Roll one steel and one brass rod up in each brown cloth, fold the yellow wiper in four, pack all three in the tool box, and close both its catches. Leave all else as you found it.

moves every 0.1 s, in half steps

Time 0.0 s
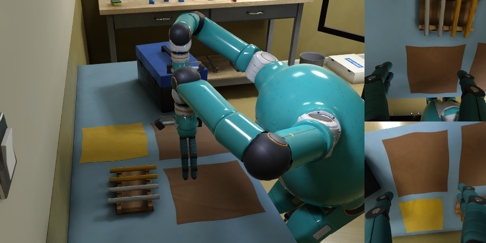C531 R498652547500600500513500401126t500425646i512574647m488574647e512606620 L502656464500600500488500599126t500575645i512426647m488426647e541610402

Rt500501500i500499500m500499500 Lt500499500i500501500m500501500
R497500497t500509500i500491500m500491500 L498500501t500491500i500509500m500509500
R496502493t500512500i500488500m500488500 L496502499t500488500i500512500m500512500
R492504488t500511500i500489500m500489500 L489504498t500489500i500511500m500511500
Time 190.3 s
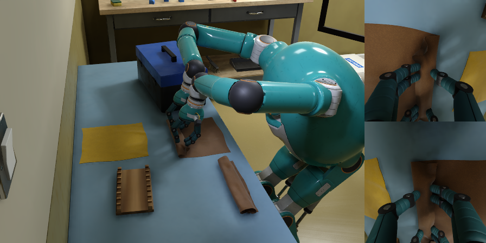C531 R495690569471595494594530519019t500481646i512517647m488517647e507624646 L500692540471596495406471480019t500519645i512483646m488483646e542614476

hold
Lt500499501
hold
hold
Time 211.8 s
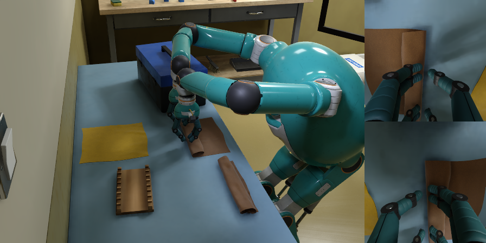C531 R499688570500600500598500520010t500486645i512513647m488513647e506624644 L503690541500600500402500480010t500514646i512487647m488487647e541616478

R512512503 L512510503
R519506506 L520506502
R523506507 L524506503
R523504505i500502501m500502501 L524506503m500497501
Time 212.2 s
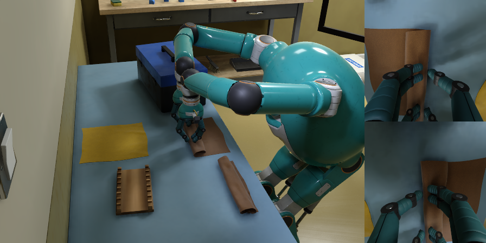C531 R503689571500600500598500520010t500486645i512512646m488512647e506625645 L507690542500600500402500480009t500514646i512487646m488488646e542616477

R523502505 L525504505
R525500505i500501500m500501500 L525502505m500498501
R525500505 L525500505m500499501
R526500503 L525500505
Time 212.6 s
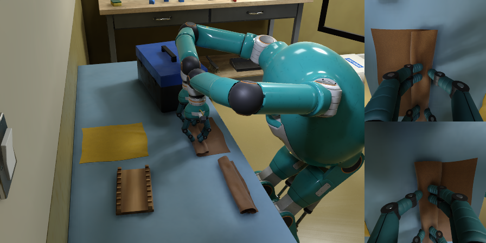C531 R508689572500600500598500520010t500486645i512513646m488513646e507624646 L513690543500600500402500479010t500514646i512487646m488487647e542615476

R526500503 L525502505
R525500505 L525502505
R525502505m500502501 L526504503
R525504505i500502501e502494500 L526506503
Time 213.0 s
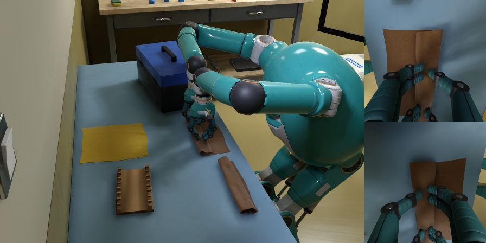C531 R513689573500600500598501520008t500486645i512511645m488511646e507624647 L517690544499600501402500480007t500514646i512490645m488490646e543614475

R525504505i500503502 L526506503i500496502m500496502
R523506505m500503501 L526508503i500496502m500495502
R523506505i500501500m500501500 L523506505i500499501
R523504505i500499500m500499500 L525506505e501490504
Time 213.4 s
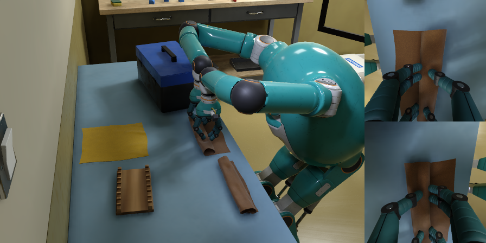C531 R519690574500600500598500520011t500486645i512514647m488514647e507623647 L523690545499600501402499479011t500514645i512486647m488485647e544614475

R523498505m500499500 L528506504i500501499m500501499e501492504
R523498505i500499500 L526506503
R518490504 L518496504
R510482502t500499501 L512484503t500501500
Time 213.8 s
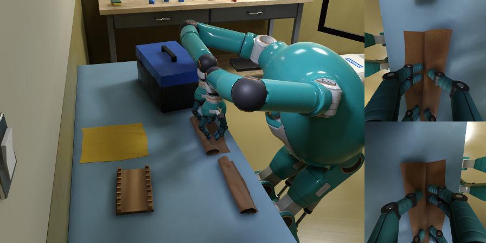C531 R523688575500600500598500520010t500486645i512513647m488513647e507622647 L528689546500600500402500480010t500514646i512487646m488487646e544612475

R506478501 L506478501
R502478498 L502478500
R492484498 L492482498
R482488496 L482486496
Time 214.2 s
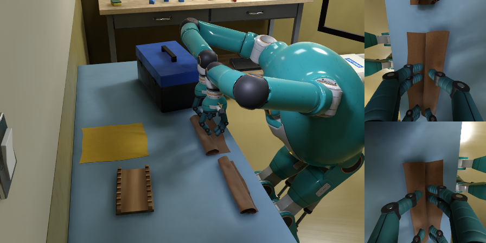C531 R522684575500600500598500520011t500485646i512513647m488513647e508620648 L527685546500600500402500480010t500514645i512487646m488487646e545610475

R478492495 L478492495
R480492496 L480494496
R480496496 L480496496
R480500496 L480498496
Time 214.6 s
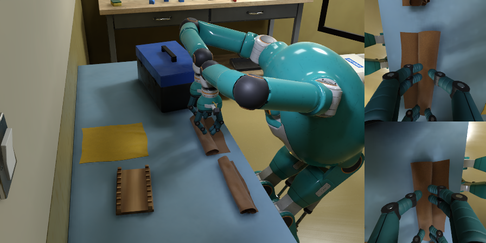C531 R518683574500600500598500520011t500485646i512513647m488513647e508620648 L523684545500600500402500480010t500514645i512487646m488487646e545610475

R482502496e500496498 L482502496
R484502497 L484502497
R484500497 L486502497
R486502497 L486502497
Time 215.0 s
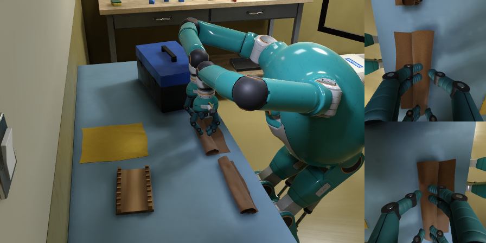C531 R515683573500600500598500520011t500485646i512513647m488513647e508620647 L520684544500600500402500480010t500514645i512487646m488487646e545611475

R488502497 L486502497
R488502497 L488500497
R490502500 L490500500
R492502500 L492500500
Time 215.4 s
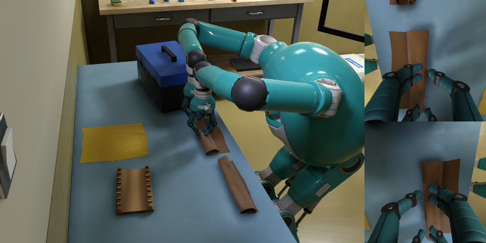C531 R512683573500600500598500520011t500485646i512513647m488513647e508620647 L517684544500600500402500480010t500514645i512487646m488487646e544612475

R494500499 L494502499
R494500499 L496502499
R496500499 L496500499
L496500499
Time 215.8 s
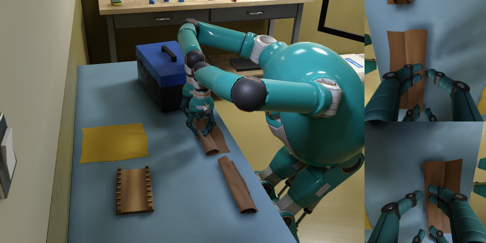C531 R511683572500600500598500520011t500485646i512513647m488513647e508621647 L516685544500600500402500480010t500514645i512487646m488487646e544612475

R498500500
hold
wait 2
R500502500 L500502500
R500504500
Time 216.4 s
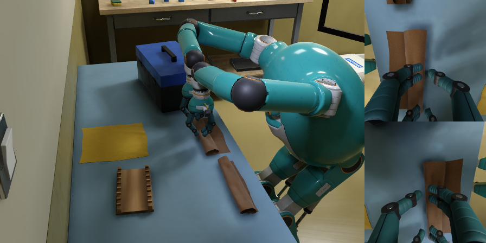C531 R511683572500600500598500520011t500485646i512513647m488513647e508621647 L516685544500600500402500480010t500514645i512487646m488487646e544612475

R498506500 L498506500
R498506500 L498508500
R498508500 L498510500
R498510500 L498510500
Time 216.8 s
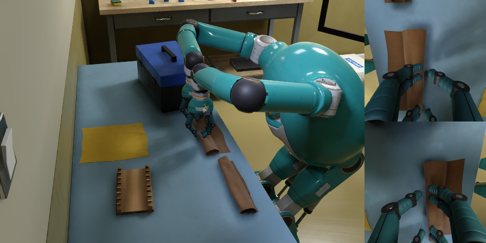C531 R511685572500600500598500520011t500485646i512513647m488513647e507622647 L515686544500600500402500480010t500514645i512487646m488487646e544613475

R498514500 L498512500
R498516500 L498514500
R500516500 L500516500
R504514501 L502514500
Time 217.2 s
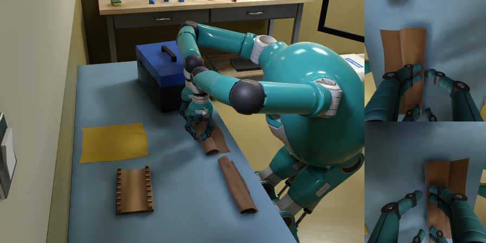C531 R510688572500600500598500520011t500485646i512513647m488513647e507623647 L515689544500600500402500480010t500514645i512487646m488487646e543614475

R510510502 L510510502
R518506504t500501499i500501500 L518506504e502492502
R523506505 L523502505
R523506505i500503501m500502501 L524502503m500499501
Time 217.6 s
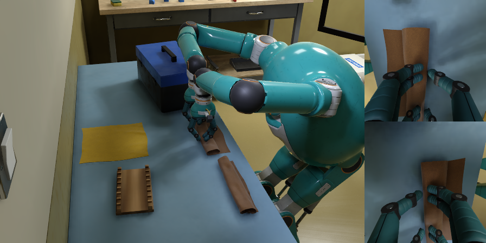C531 R514689573500600500598500520009t500486645i512512646m488512646e507624647 L518690544500600500402500480009t500514645i512489646m488488646e543613475

R523504505 L526502503i500498501
R523500505i500501500m500502500 L526504503i500497502m500497502
R525500505m500501500 L525506505i500496502
R525500505e502490498 L526506503i500495502m500495502
